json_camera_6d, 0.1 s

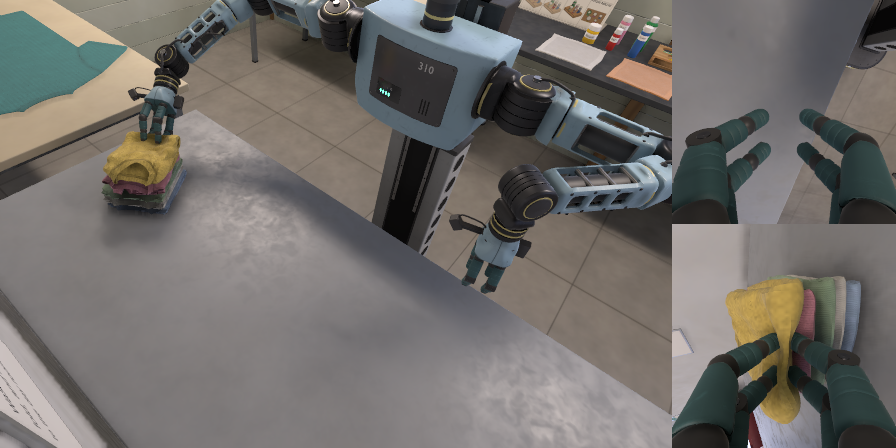R -469 -220 1060, -14 97 -21, -2 21 98, 1, tips 19 -8 131, 19 9 133, -19 9 132, -19 -8 133. L 275 100 802, -9 67 74, 41 -65 64, 27, tips 19 22 131, 19 -21 131, -19 -21 131, -19 21 131. Base. Camera 787, 9 -67 -74
{"right": {"position": [-0.469, -0.220, 1.060], "rotation": [-0.990, -0.140, 0.009, -0.021, 0.212, 0.977], "gripper": 0.001, "thumb": [0.019, -0.008, 0.131], "index": [0.019, 0.009, 0.133], "middle": [-0.019, 0.009, 0.132], "ring": [-0.019, -0.008, 0.133]}, "left": {"position": [0.275, 0.100, 0.802], "rotation": [-0.906, -0.362, 0.220, 0.414, -0.648, 0.639], "gripper": 0.027, "thumb": [0.019, 0.022, 0.131], "index": [0.019, -0.021, 0.131], "middle": [-0.019, -0.021, 0.131], "ring": [-0.019, 0.021, 0.131]}, "base": [0.000, 0.000, 0.000]}

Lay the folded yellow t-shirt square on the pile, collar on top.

{"right": {"position": [-0.468, -0.221, 1.059], "rotation": [-0.990, -0.141, 0.010, -0.020, 0.213, 0.977], "gripper": 0.000, "thumb": [0.018, 0.032, 0.096], "index": [0.019, -0.043, 0.070], "middle": [-0.019, -0.043, 0.072], "ring": [-0.019, 0.044, 0.071]}, "left": {"position": [0.275, 0.100, 0.802], "rotation": [-0.906, -0.362, 0.220, 0.414, -0.649, 0.638], "gripper": 0.027, "thumb": [0.019, 0.022, 0.131], "index": [0.019, -0.022, 0.131], "middle": [-0.019, -0.022, 0.131], "ring": [-0.019, 0.022, 0.131]}, "base": [0.000, 0.000, 0.000]}
